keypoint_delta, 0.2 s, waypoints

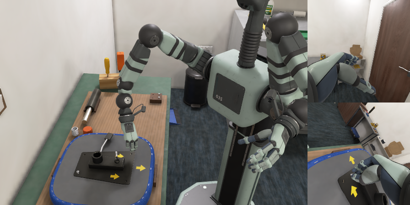R -75 866 895, -2 100 1, 28 1 -96, 3, tips 12 30 104, 20 45 106, 5 46 106, -8 35 51. L 243 523 531, -88 47 -7, 5 23 97, 81, tips 13 10 103, 18 -89 104, 3 -89 105, -11 -90 102. Base. Camera 992, 1 58 82, 100 -2 0

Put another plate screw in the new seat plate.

R492498446500500495497499503t500505499i500497499m501496498r500500500 L500500500500500500500500500 B500500500
